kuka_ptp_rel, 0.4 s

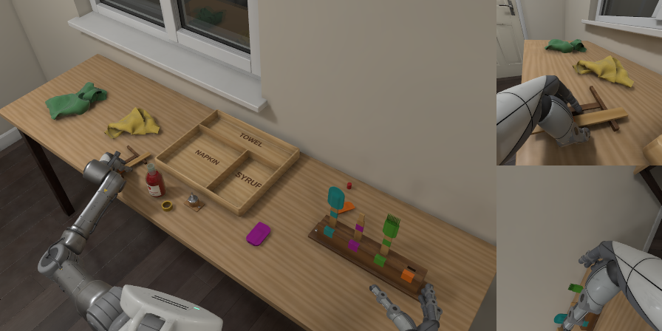R joints 34 71 34 136 -107 92 -41, 462 -289 412, 69 72 -6, 67 -67 -32, 104, tips 9 -10 133, 25 112 135, 7 113 135, -11 113 131. L joints -2 65 16 80 37 -52 87, 535 855 24, 63 -9 -77, -13 -99 0, 21, tips 14 -24 134, 16 -75 136, 7 -47 80, -11 -44 71. Torso joints 575. Base. Camera -75 -378 1285, 51 48 -72, 64 -77 -5

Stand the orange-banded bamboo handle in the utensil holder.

L: PTP_REL {A1 0.09, A2 -0.20, A3 -0.15, A4 -0.18, A5 -0.18, A6 0.22, A7 -0.02}
L: GRIP(10.2)
L: SET_thumb({thumb_x 0.8, thumb_y -4.7, thumb_z 0.0})
L: SET_index({index_x 0.0, index_y 7.6, index_z 0.1})
